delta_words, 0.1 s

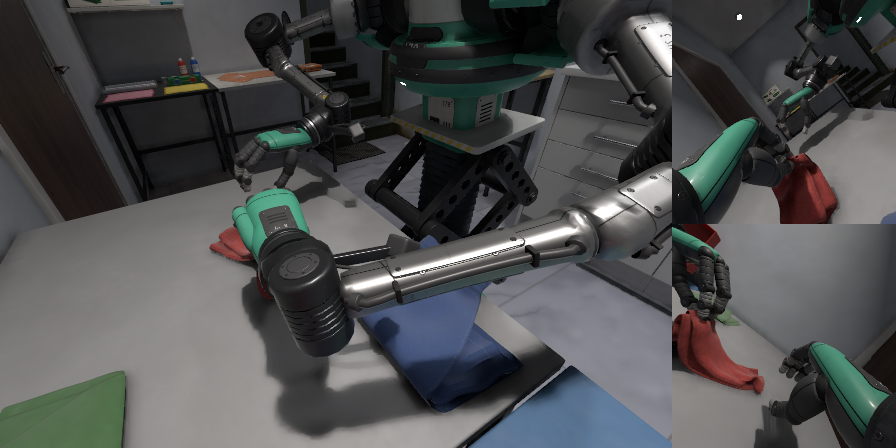R -157 264 515, -47 82 -33, -68 -58 -46, 40, tips 15 19 124, 21 74 125, 4 74 125, -13 75 122, -27 77 110. L -92 256 353, -26 75 61, 29 66 -69, 0, tips 15 -40 124, 21 -55 127, 5 -52 126, -13 -47 121, -28 -49 109. Base. Camera 487, -3 57 82, 100 5 0

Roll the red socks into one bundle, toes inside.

R right 0 close 1t500500500i500500500m500501500r500500500l500500500 L near 1t504468484i498521491m500510495r500500500l500499500
